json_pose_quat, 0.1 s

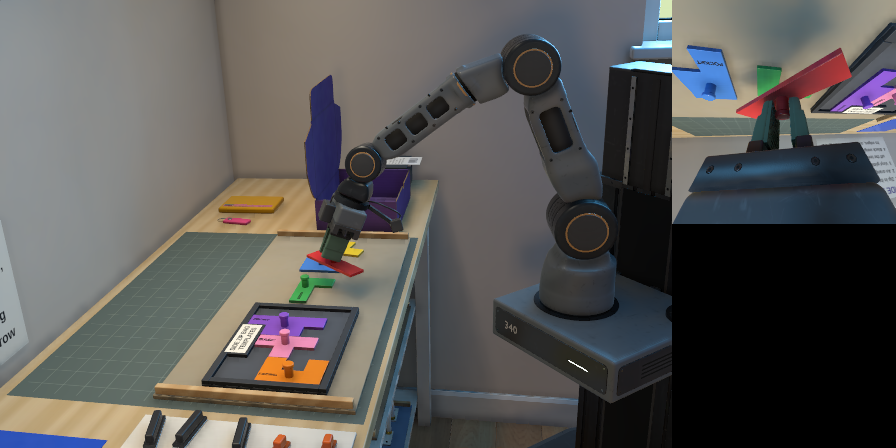R 454 -260 907, 38 -15 -91, 35 94 -1, 16. Base. Camera 1067 900 1451, -45 -82 -35, -87 49 -6
{"arm": {"position": [0.454, -0.260, 0.907], "rotation": [0.203, 0.175, 0.963, -0.041], "gripper": 0.016}, "base": [0.000, 0.000, 0.000]}

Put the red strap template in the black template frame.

{"arm": {"position": [0.483, -0.244, 0.906], "rotation": [0.206, 0.099, 0.973, -0.024], "gripper": 0.009}}
